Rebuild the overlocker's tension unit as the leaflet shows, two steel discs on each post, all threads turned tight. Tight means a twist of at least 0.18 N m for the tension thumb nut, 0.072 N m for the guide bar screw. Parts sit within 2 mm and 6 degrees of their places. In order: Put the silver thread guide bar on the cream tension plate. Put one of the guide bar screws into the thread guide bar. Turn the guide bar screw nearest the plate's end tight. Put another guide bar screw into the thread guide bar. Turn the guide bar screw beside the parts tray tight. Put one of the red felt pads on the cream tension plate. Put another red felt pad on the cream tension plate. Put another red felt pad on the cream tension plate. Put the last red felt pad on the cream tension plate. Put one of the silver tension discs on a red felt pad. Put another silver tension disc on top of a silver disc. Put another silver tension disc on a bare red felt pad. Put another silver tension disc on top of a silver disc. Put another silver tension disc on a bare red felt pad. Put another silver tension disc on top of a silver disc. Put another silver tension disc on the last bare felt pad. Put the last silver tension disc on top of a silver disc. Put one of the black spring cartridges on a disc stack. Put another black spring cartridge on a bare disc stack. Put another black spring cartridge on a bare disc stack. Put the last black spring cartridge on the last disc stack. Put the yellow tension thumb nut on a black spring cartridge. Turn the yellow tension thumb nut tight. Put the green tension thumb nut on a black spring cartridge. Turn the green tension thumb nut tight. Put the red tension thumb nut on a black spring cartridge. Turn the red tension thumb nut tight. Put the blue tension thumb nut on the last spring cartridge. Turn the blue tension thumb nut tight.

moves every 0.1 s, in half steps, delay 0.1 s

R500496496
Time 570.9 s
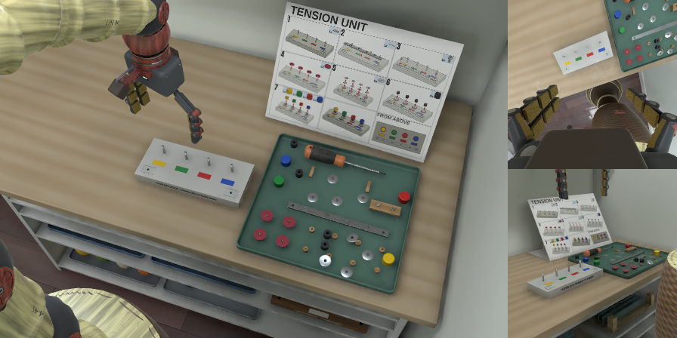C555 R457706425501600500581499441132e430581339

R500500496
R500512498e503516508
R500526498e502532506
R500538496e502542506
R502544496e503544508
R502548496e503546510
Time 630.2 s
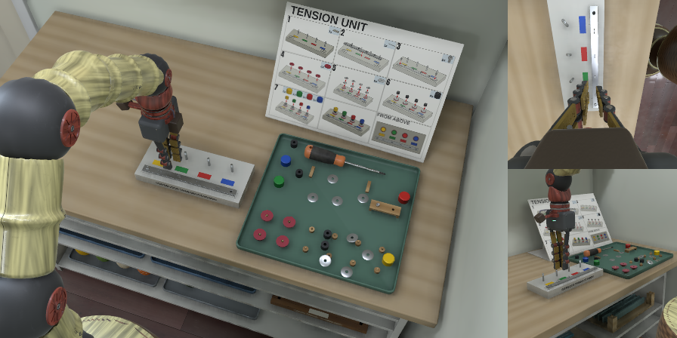C555 R450760442499600500471500404018e432627360

R609496478500490498500
R607496476500490498500
R609498476500490498500
R609498478500490498500
R609496480502490498500
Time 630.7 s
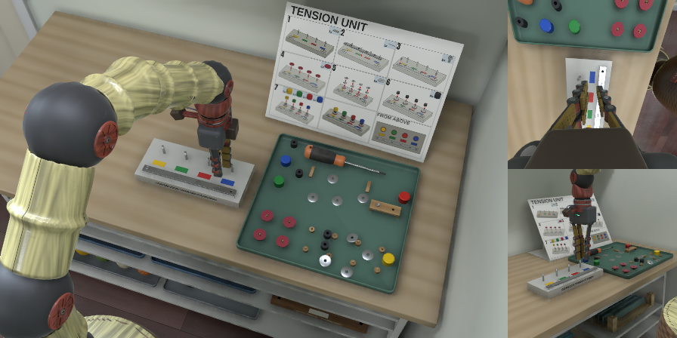C555 R480760436499600500480500402018e444628359

R609496478500490498500
R609496476500490496500
R609498478500490496500
R607498478500490498500
R609498478500490498500
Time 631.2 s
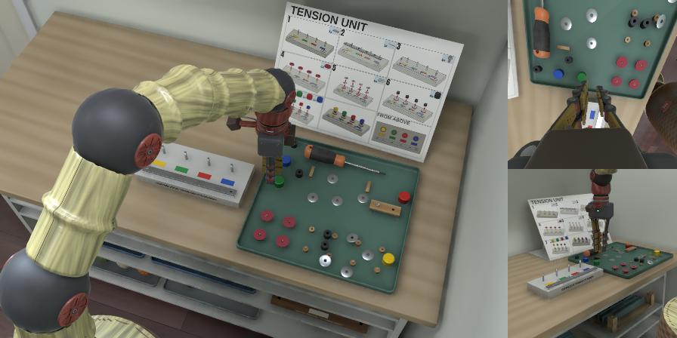C555 R510760431499600500489500401018e457632360

R609498476500490498500
R609496478502490498500
R609496478502490498500
R607498478500490498500
R605498478500490498500
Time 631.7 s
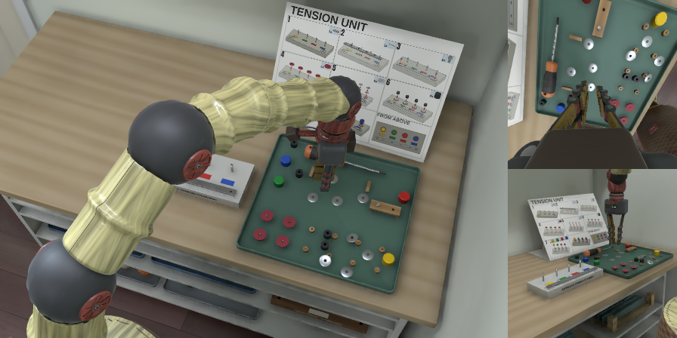C555 R540760425499600500498500400018e473640361

R601498479500490498500
R589504482500490498500
R575514485500492498500
R553524490500494498500
R532532494
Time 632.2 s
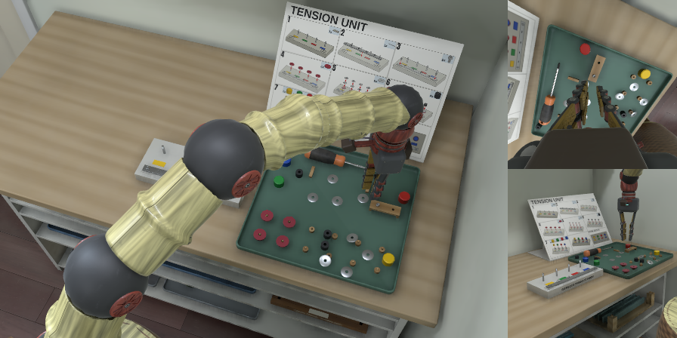C555 R566762420498600500507500400018e489651362

R514528497502498496500
R502518498
R496506498
hold
hold
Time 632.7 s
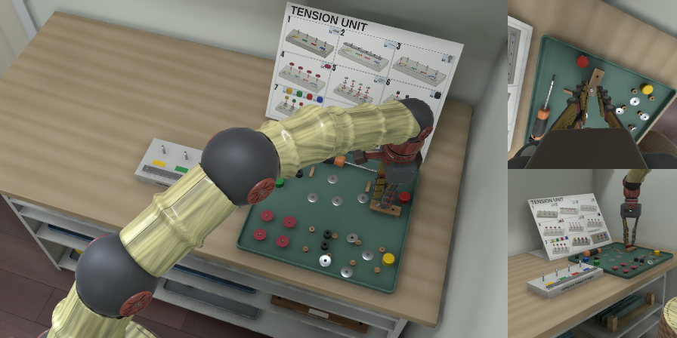C555 R571769419500600500509501400018e492655362

hold
hold
R496496500
R494496502
hold
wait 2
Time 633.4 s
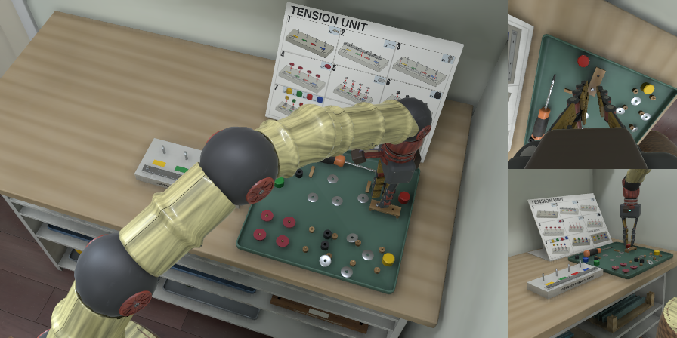C555 R570769419500600500509500400018e492655363

R498510498
R496524500500498500500
R496526500
R498514500
R498504498
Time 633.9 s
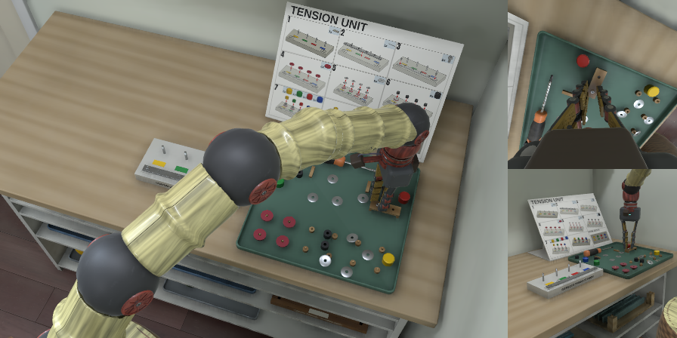C555 R570774419500600500510500401018e493657363

R498500498500500500489
hold
hold
hold
hold
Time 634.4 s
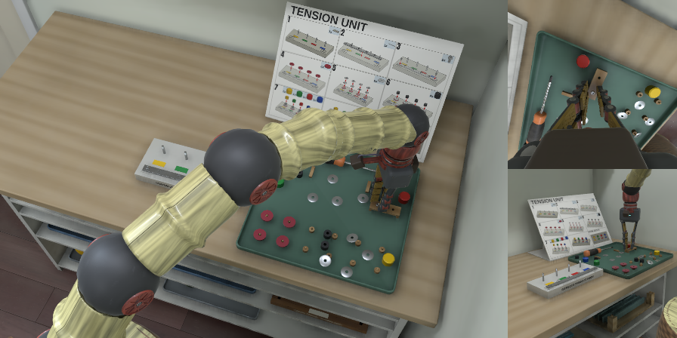C555 R570774419500600500510500401017e493657364

hold
hold
hold
R496498500500500500497
hold
hold
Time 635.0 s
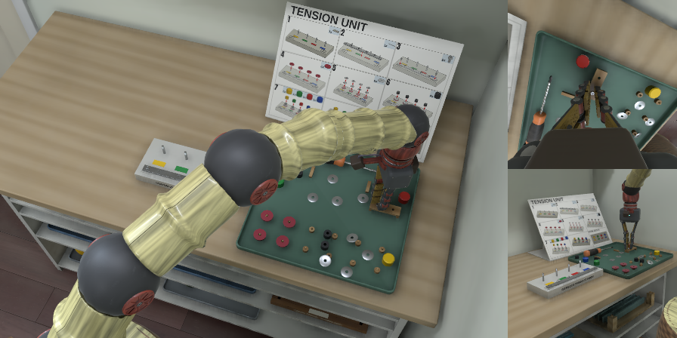C555 R570774420500600500510500401008e493658364

R498498498
hold
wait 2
R496478498
R490458499500498500500
R460454505500480498500
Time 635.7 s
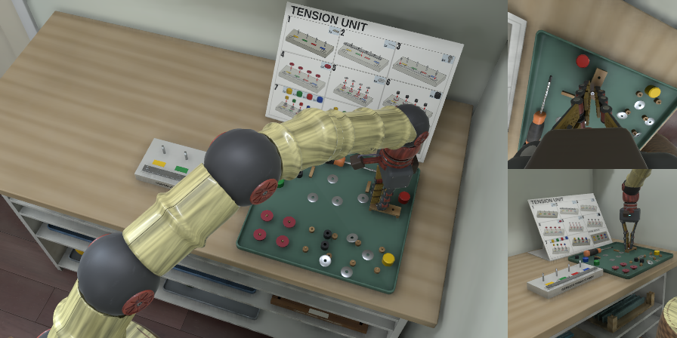C555 R570773419499600500510500401007e493657363

R426466507500462500500
R405478511500452500500
R399482513500446500500
R395484512500444500500
R395484512500446502500
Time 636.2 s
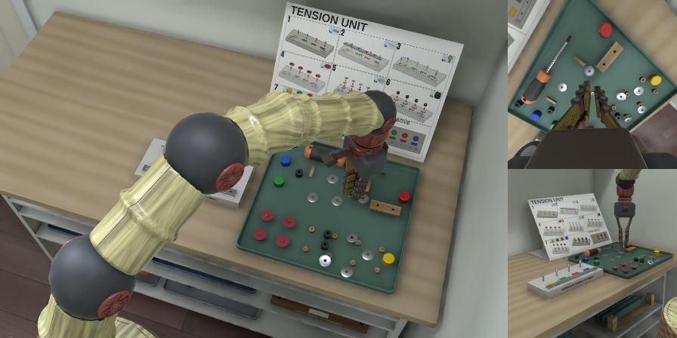C555 R551766422500600500544500410007e480645361

R395484512500446502500
R395484512500444502500
R395484512498444502500
R397484512498446502500
R397486512500446502500
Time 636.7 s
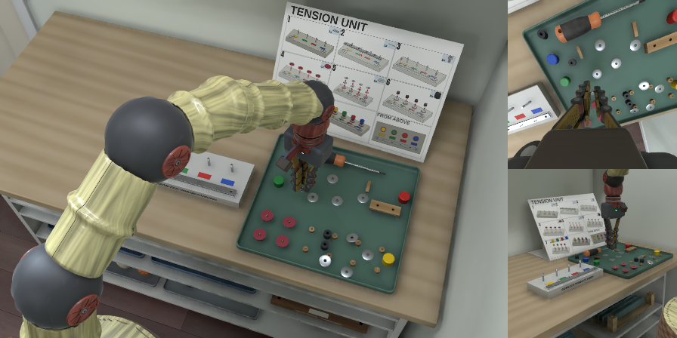C555 R523762425500600500583500444007e463635359

R397486512500446502500
R398488509500448502500
R404490509500450502500
R416496508500454502500
R430506507500460502500
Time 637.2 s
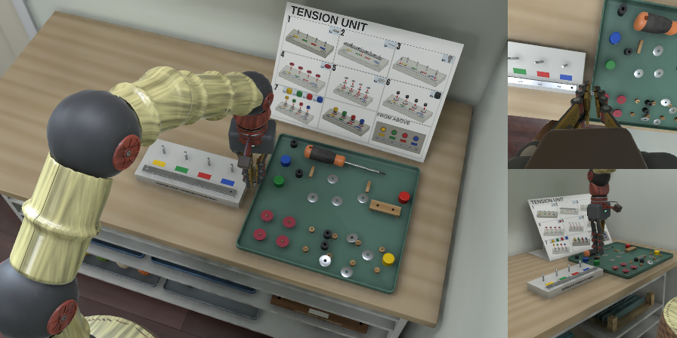C555 R495759429501600500600499491007e449628356

R450518506500470502500
R470528502500478502500
R486526499500488502500
R496518498502496502500
R500506498
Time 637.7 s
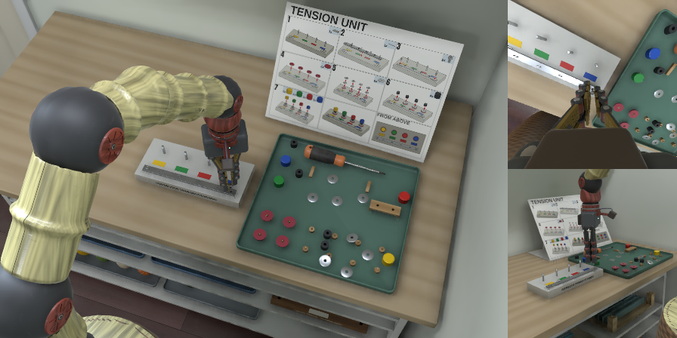C555 R483765431500600499599500517007e445629358

hold
hold
hold
hold
R504498496
hold
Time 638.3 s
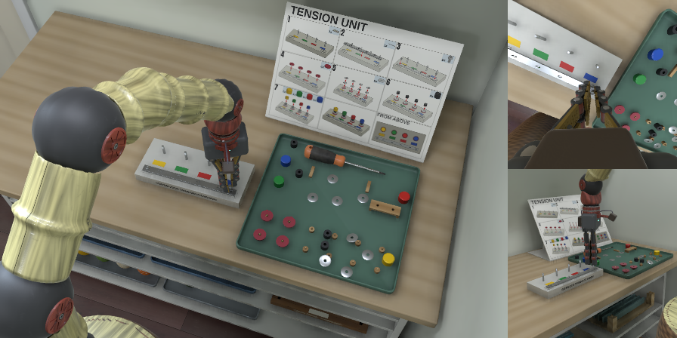C555 R482766431500600500598500517007e445629358

hold
hold
R500498496
R502500494
R501502492
R500504494
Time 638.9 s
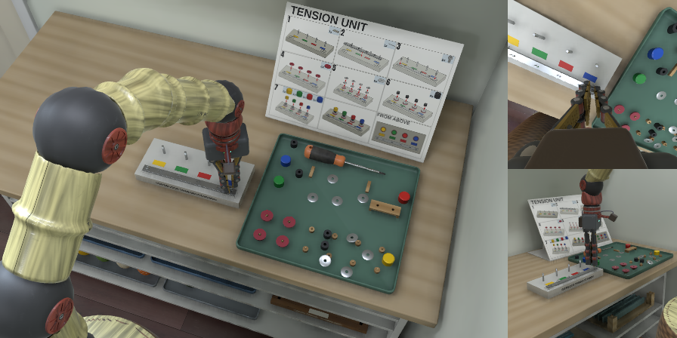C555 R483767430500600500598500517007e446629358

R500504496
R500504498
R500502498
R500502496
R500502496
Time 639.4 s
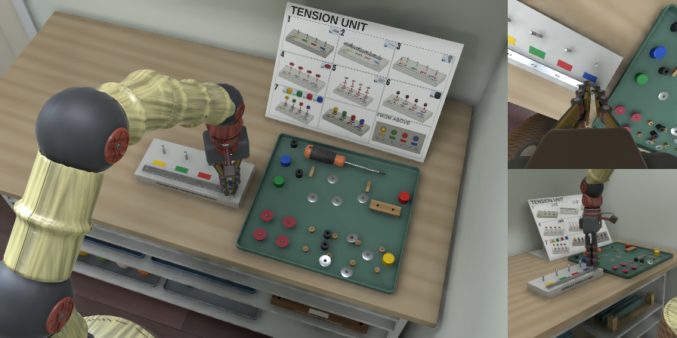C555 R483768430500600500598500517007e446630359

R500502496
R500502496500500500504
R500496498
hold
hold
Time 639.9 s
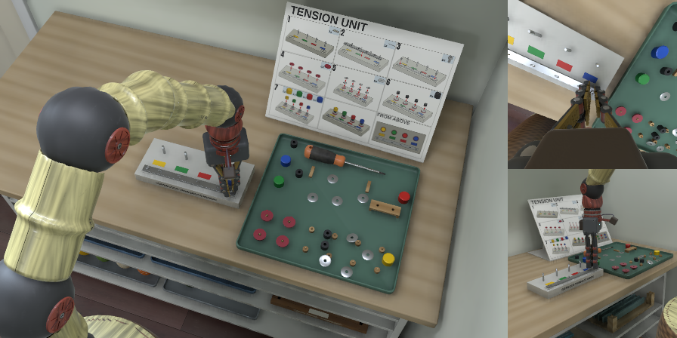C555 R483769430500600500598500517007e446630359

hold
hold
hold
R502496498500508500500
R504496498500544500500
R506496498500582500500
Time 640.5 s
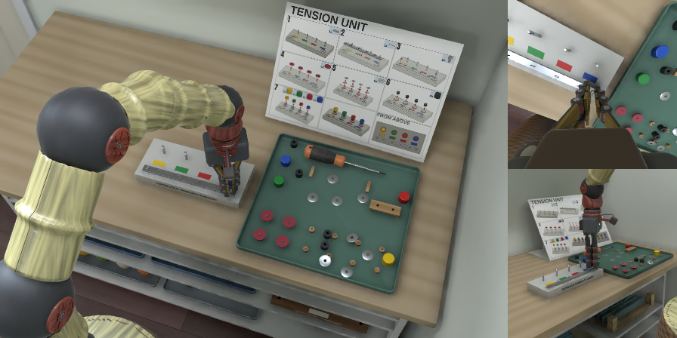C555 R483769430500600500599500515008e446630359

R506498496500600500500
R506498496500604500500
R506498494500606500500
R506498494500606500500
R503498492500604500500
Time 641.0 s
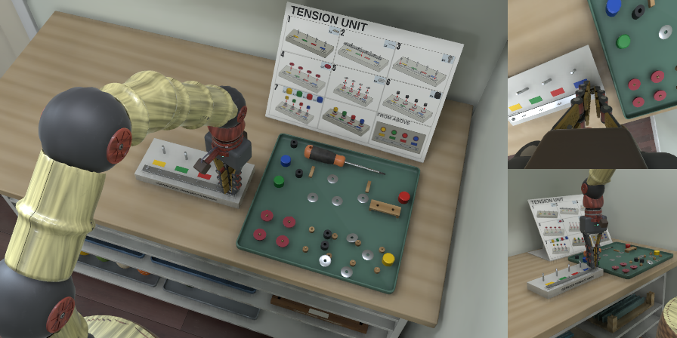C555 R484770429500600500573500432008e447630359

R503498492500604500500
R501498492498604500500
R501498492498604500500
R499498492500606500500
R497498492500606500500
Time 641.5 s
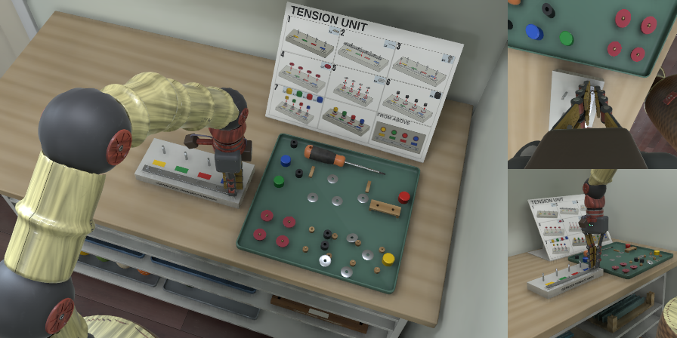C555 R484770428500600500484500401008e447630358

R497498492500604500500
R495498492498604500500
R496498494498604500500
R496498494498604500500
R496498496500606500500
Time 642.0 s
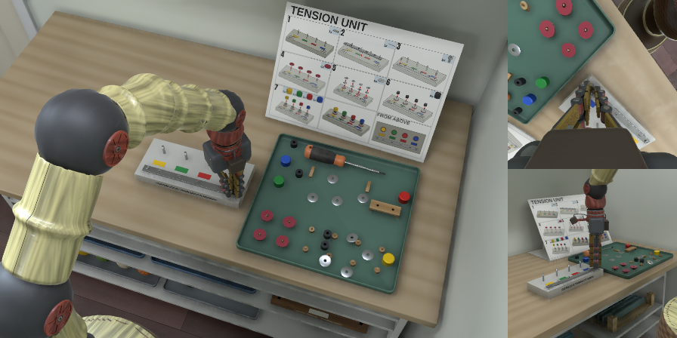C555 R483770427500600500408500460008e446630358

R496498496500598500510
R498498498500560500507
hold
hold
R500496498500500500500
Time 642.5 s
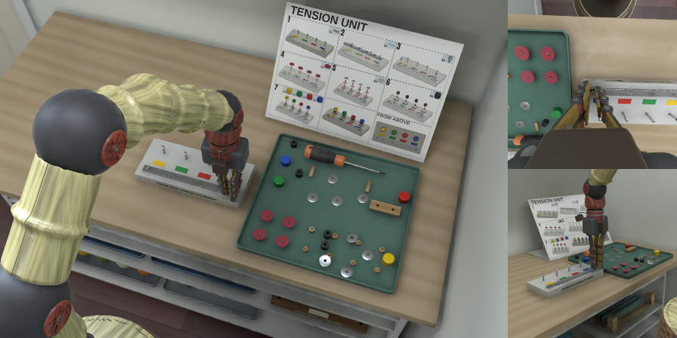C555 R483770427500600500403500525013e446630358

hold
hold
hold
hold
R502498496500452500500
R506498496500404500500
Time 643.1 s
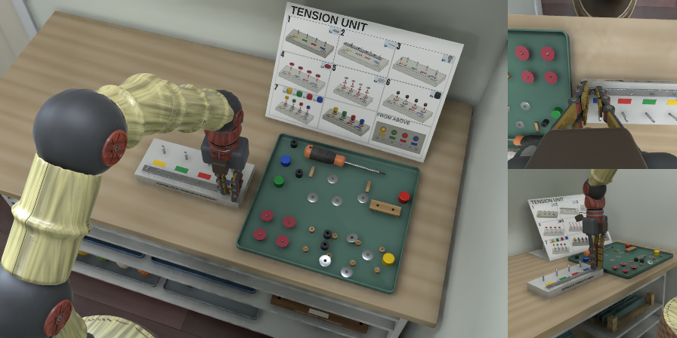C555 R483770427501600500402501521015e446629358

R508496497502386500500
R508496499502386502500
R506496500500386500500
R504496500500386500500
R504496502500384500500
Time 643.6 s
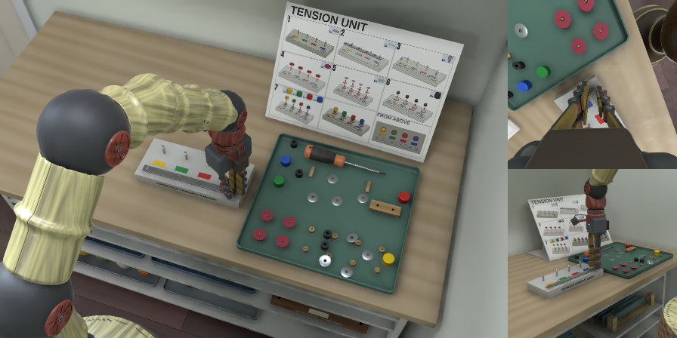C555 R484770427500600500435500424015e447630358

R504498504502384500500
R502498504502386500500
R500498502500386500500
R498496502500386500500
R498496504500386500500
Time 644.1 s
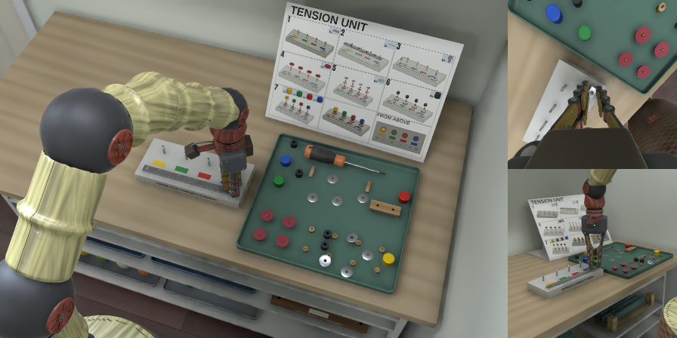C555 R485770429500600500536500407015e447630359

R496496502502386500500
R494496500502384500500
R494496500500384500500
R496496500500394500492
R498498498500436500500
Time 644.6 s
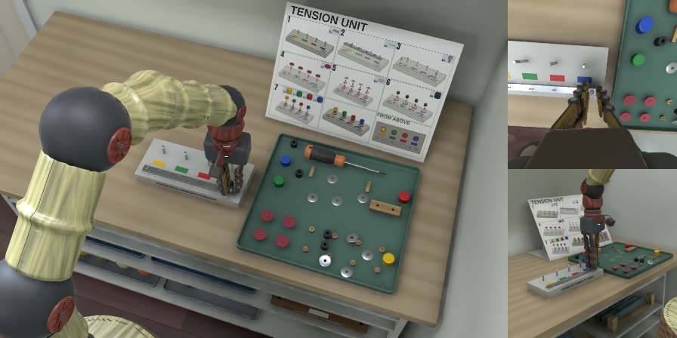C555 R483770430500600499599500488015e447631359

R500498496502488500500
R502496496500548500500
R506496496500592500500
R506498496500610500500
R506498494500614500500
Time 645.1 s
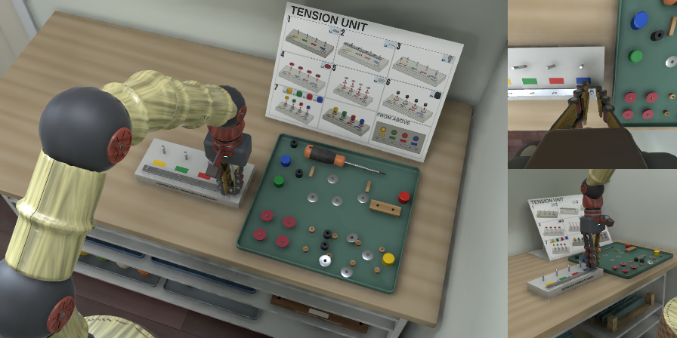C555 R484770429500600500592500461013e447631359

R506496494500614500500
R505496492500614500500
R505496492500614500500
R503496490500614500497
R503496490500614500500
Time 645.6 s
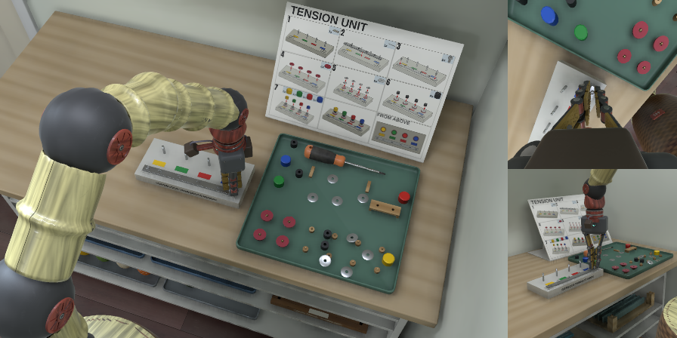C555 R484770429499600500519500402008e447630359

R501496490498614500500
R499496490498614500500
R497496490498614498500
R497496492498614498500
R495496492498614500500
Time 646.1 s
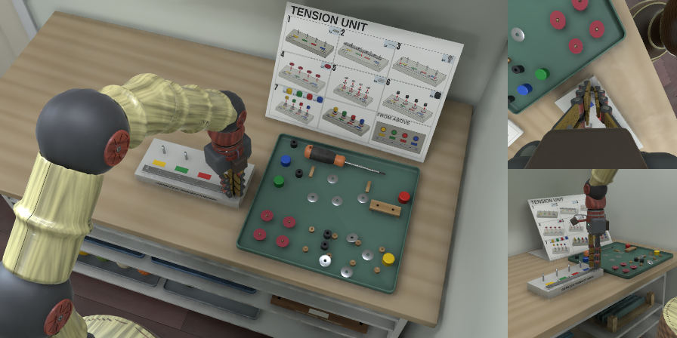C555 R484770427500600500416500445007e447630358

R496496494500614500500
R496496494500606500508
R498496496500566500500
hold
hold
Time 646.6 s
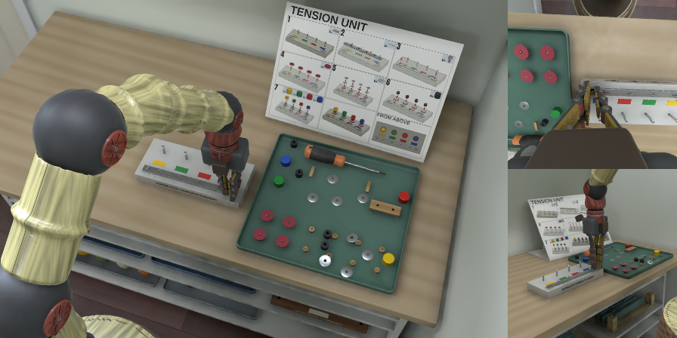C555 R483770427500600501403500525007e446629357

hold
R500498496
hold
hold
hold
R502496498500452500500
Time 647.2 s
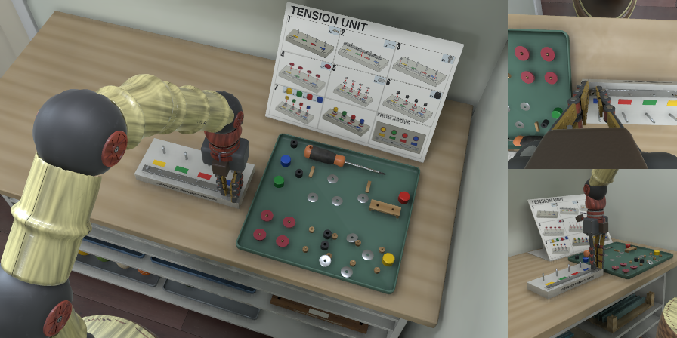C555 R483770427500600500403500525015e446629357

R506496498500404500500
R508496497500388500500
R506496500500386500500
R504496500500386500500
R504498502502386500500
